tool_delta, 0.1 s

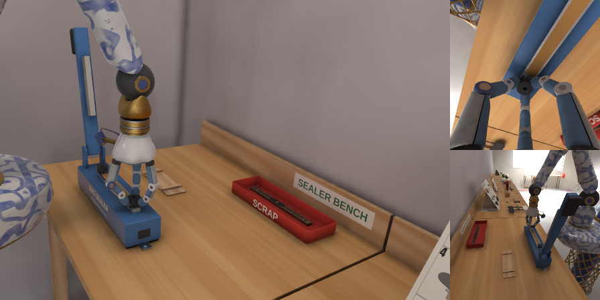R -162 400 776, 0 100 0, 82 0 58, 22, tips 0 -19 146, 16 10 146, -17 10 146. Base. Camera 490, 3 33 94, 100 -9 0

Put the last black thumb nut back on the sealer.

R500499500500500552486t500506498i491493496m509494496 B500500500
